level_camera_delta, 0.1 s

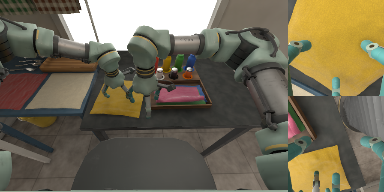R 7 394 285, 2 100 -9, -79 -4 -61, 99, tips 0 -58 147, 50 29 147, -50 29 146. L -134 468 421, -1 99 17, 84 10 -53, 100, tips 0 58 146, 50 -29 146, -51 -29 146. Base. Head 0 50. Camera 511, 0 77 64, 100 0 0

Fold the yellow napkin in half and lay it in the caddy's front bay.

R466506499500515501501t500500500i500500500m500500500 L505499533498502500500t500501500i500500500m500500500 B500500500
